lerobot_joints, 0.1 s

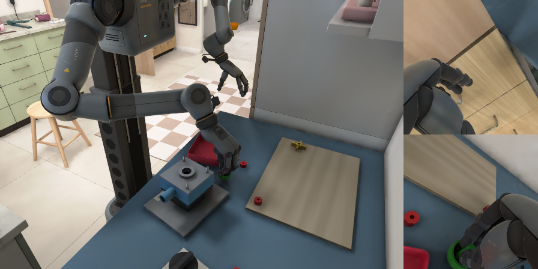R joints 4 50 -32 117 12 -70 62, 519 -271 51, -2 -1 -100, 97 -24 -2, 2, tips 16 38 124, 24 57 125, 6 56 124, -13 50 121. L joints 15 92 -52 141 -162 53 -97, 345 236 47, 1 0 -100, -100 0 -1, 96, tips 17 13 122, 29 -106 123, 6 -107 125, -18 -107 121. Torso joints 767. Camera 727 -861 580, -36 75 -56, 90 44 1
{"right_j1.pos": 4.1, "right_j2.pos": 50.1, "right_j3.pos": -32.1, "right_j4.pos": 116.8, "right_j5.pos": 11.6, "right_j6.pos": -70.0, "right_j7.pos": 61.7, "right_grip.pos": 2, "right_thumb_x.pos": 16.1, "right_thumb_y.pos": 37.9, "right_thumb_z.pos": 123.5, "right_index_x.pos": 24.3, "right_index_y.pos": 56.7, "right_index_z.pos": 125.0, "right_middle_x.pos": 5.6, "right_middle_y.pos": 56.4, "right_middle_z.pos": 124.3, "right_ring_x.pos": -12.8, "right_ring_y.pos": 50.2, "right_ring_z.pos": 121.1, "left_j1.pos": 14.6, "left_j2.pos": 92.2, "left_j3.pos": -52.2, "left_j4.pos": 141.0, "left_j5.pos": -161.6, "left_j6.pos": 52.6, "left_j7.pos": -96.8, "left_grip.pos": 100, "left_thumb_x.pos": 16.9, "left_thumb_y.pos": 12.6, "left_thumb_z.pos": 122.0, "left_index_x.pos": 29.1, "left_index_y.pos": -106.0, "left_index_z.pos": 123.5, "left_middle_x.pos": 5.6, "left_middle_y.pos": -106.9, "left_middle_z.pos": 124.6, "left_ring_x.pos": -18.0, "left_ring_y.pos": -107.0, "left_ring_z.pos": 121.0, "t1.pos": 767.2}

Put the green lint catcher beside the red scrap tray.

{"right_j1.pos": 3.6, "right_j2.pos": 49.4, "right_j3.pos": -33.3, "right_j4.pos": 114.7, "right_j5.pos": 10.0, "right_j6.pos": -67.6, "right_j7.pos": 62.5, "right_grip.pos": 0, "right_thumb_x.pos": 18.9, "right_thumb_y.pos": 50.6, "right_thumb_z.pos": 119.5, "right_index_x.pos": 23.4, "right_index_y.pos": 47.8, "right_index_z.pos": 122.1, "right_middle_x.pos": 5.6, "right_middle_y.pos": 52.6, "right_middle_z.pos": 122.5, "right_ring_x.pos": -12.9, "right_ring_y.pos": 50.1, "right_ring_z.pos": 121.1, "left_j1.pos": 14.6, "left_j2.pos": 92.3, "left_j3.pos": -52.2, "left_j4.pos": 141.0, "left_j5.pos": -161.6, "left_j6.pos": 52.5, "left_j7.pos": -96.8, "left_grip.pos": 100, "left_thumb_x.pos": 16.8, "left_thumb_y.pos": 12.6, "left_thumb_z.pos": 122.0, "left_index_x.pos": 29.1, "left_index_y.pos": -105.9, "left_index_z.pos": 123.5, "left_middle_x.pos": 5.6, "left_middle_y.pos": -106.9, "left_middle_z.pos": 124.6, "left_ring_x.pos": -18.0, "left_ring_y.pos": -107.0, "left_ring_z.pos": 121.0, "t1.pos": 767.0}
